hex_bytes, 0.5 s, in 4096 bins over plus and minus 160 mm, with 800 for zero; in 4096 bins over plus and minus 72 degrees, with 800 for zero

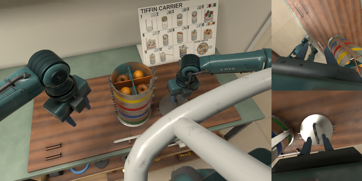R 173 654 395, 0 100 1, 97 0 24, 36. L -177 479 236, 1 100 1, 53 -1 85, 55. Base. Camera 748, -1 83 55, 100 2 0

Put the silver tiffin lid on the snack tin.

800800800800800800AB8A4938D929800800800805800800800
